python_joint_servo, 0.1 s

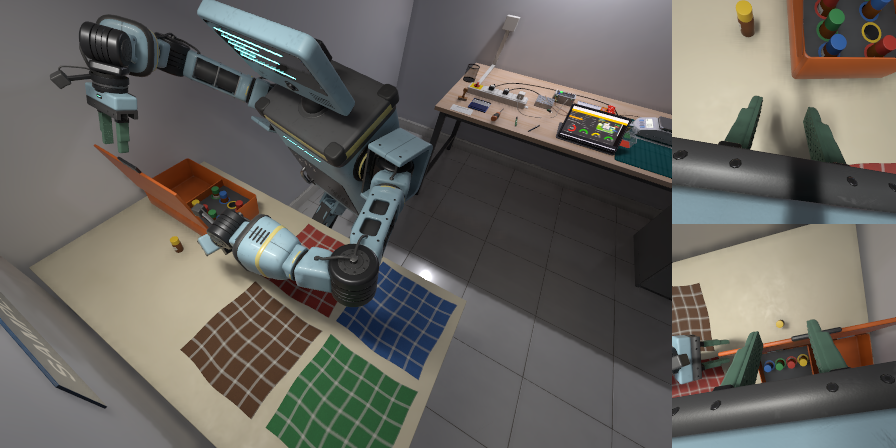R joints 149 40 -89 90 100 -94 38, 564 -210 389, 36 8 -93, 23 -97 1, 50. L joints 118 31 -95 106 -79 51 -21, 474 -11 124, -1 -59 -81, -100 2 0, 47. Torso joints 390. Base. Camera 638 592 831, -49 -45 -74, -72 69 6
right.servo_j([2.602, 0.692, -1.550, 1.563, 1.749, -1.642, 0.668])
right.gripper.move(0.050)
left.servo_j([2.064, 0.545, -1.662, 1.847, -1.372, 0.882, -0.373])
left.gripper.move(0.047)
torso.move(0.390)
base.move(0.000, 0.000, 0.000)

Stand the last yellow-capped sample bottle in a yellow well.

right.servo_j([2.602, 0.693, -1.550, 1.564, 1.749, -1.642, 0.667])
left.servo_j([1.993, 0.477, -1.606, 1.661, -1.271, 0.916, -0.596])
